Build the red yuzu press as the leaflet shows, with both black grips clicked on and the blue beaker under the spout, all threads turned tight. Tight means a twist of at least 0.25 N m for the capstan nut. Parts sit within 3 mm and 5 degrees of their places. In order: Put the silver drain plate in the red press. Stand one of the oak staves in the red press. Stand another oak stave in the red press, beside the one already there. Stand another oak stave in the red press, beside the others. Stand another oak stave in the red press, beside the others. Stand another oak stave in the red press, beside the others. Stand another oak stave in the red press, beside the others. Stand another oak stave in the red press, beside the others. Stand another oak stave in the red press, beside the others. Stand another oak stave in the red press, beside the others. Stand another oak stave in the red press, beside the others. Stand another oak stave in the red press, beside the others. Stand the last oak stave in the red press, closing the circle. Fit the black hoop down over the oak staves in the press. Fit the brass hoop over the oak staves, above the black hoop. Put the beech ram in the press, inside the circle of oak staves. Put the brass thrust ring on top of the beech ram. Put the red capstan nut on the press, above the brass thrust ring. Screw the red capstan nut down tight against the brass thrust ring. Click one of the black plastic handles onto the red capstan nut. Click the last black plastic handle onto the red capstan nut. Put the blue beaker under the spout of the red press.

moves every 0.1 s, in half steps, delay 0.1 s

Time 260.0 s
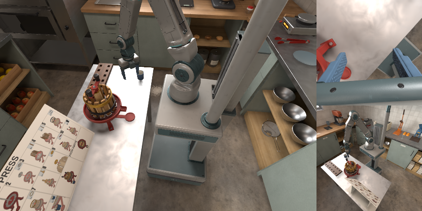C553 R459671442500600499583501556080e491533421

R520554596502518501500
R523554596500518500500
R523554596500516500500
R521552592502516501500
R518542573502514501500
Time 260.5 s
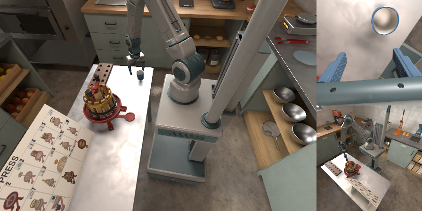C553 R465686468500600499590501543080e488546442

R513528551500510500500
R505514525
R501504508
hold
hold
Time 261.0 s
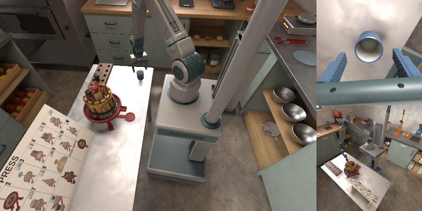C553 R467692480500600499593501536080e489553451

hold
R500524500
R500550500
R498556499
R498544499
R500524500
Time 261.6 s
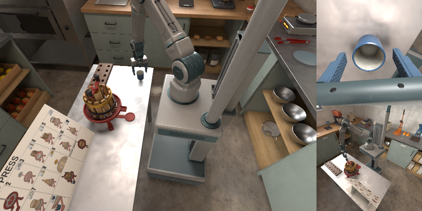C553 R467699480500600499593501536080e486559455

R500508500
hold
hold
hold
R500500500502500501460
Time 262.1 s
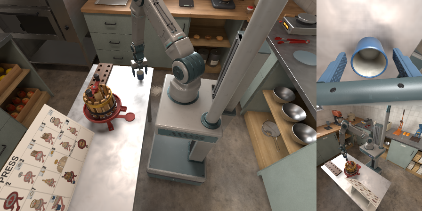C553 R467704480500600499593501536080e485562457

R500500500502500501460
R500500500500500500460
R500500500500500500490
R498496499500500500490
R499484489500496500490
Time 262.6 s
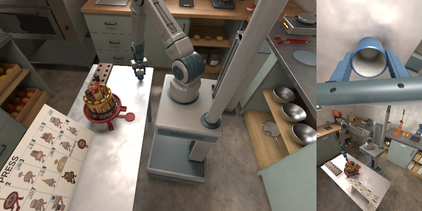C553 R467704480499600499593501536055e485562457

R499474473500490500500
R497480441500480500500
R495492414500470500500
R492500398500464497500
R493498397500462497500
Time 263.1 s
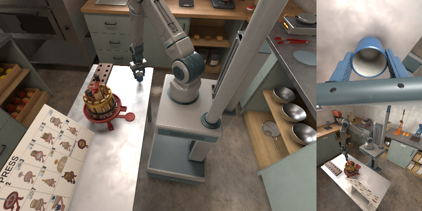C553 R467700469499600499587501549055e484557451

R493498397500462500500
R493500397499464502500
R492500398500464500500
R493500397498464499500
R493500397498464499500
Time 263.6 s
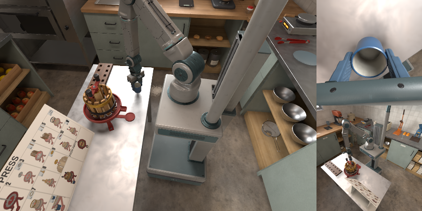C553 R465700441500600500566500575055e473554436

R493500397500464500500
R493498397500464500500
R493498397500464500500
R493500397500464500500
R492500398500464500500
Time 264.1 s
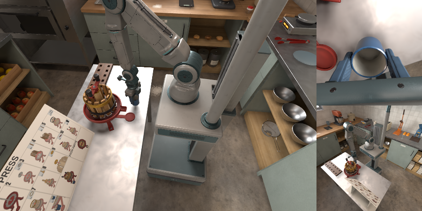C553 R464700413500600500537500593055e463553414

R490500402498464499500
R486500412497468500500
R477502446499480502500
R471502479500492500500
R477502497
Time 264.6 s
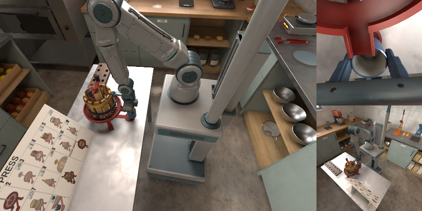C553 R460700390500600499509501600055e459553392

hold
hold
hold
R499500502
R499502502
R499504502
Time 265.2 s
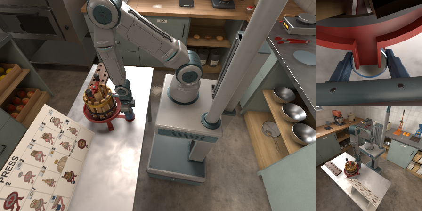C553 R457701389501600499508501600055e458554391

R500506500
R500508500
R500510500
hold
R502502501
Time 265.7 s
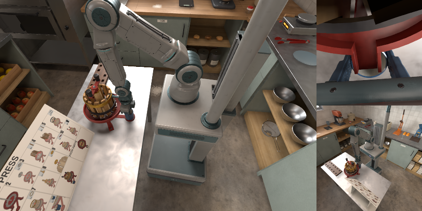C553 R457703389501600499508501600055e457556391

hold
hold
R500500500500500500521
hold
hold
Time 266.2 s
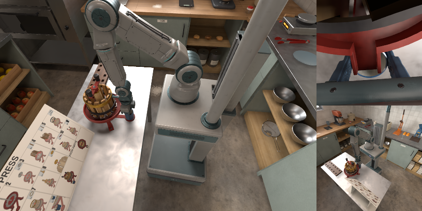C553 R457703390500600499508501600063e457556392

hold
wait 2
R506472499
R508444499
R511428499
R513422500
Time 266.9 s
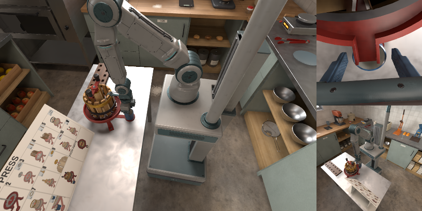C553 R458699390500600499508501600076e461550391

R514410499
R515404497
R514418499
R507442501
R504470501
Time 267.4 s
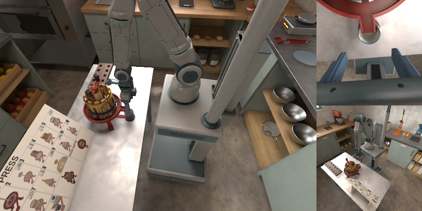C553 R462674389500600499508501600076e485530391

hold
hold
hold
hold
hold
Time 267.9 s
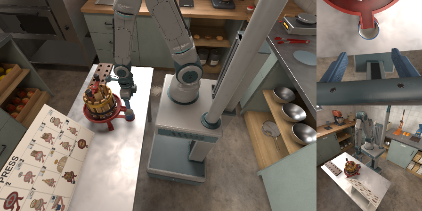C553 R462670389501600499508501600076e490528390

hold
hold
hold
hold
hold
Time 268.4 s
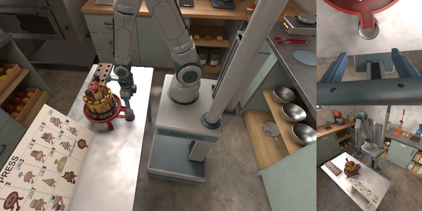C553 R462670389500600499508501600076e490528390

hold
hold
hold
hold
hold
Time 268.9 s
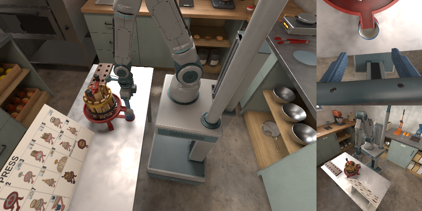C553 R462670389500600499508501600076e490528390

done
